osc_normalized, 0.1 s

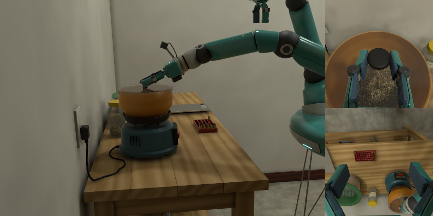R 357 -92 1319, 0 0 -100, 0 100 0, 96. L 832 54 1127, 91 -1 -40, -1 -100 0, 36. Camera 844 1356 1331, -5 -97 -23, -100 6 -4

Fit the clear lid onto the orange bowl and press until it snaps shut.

[0.000, 0.000, 0.000, 0.000, 0.000, 0.000, -1.00, 0.000, -0.001, -0.004, 0.000, 0.000, 0.000, 0.46]
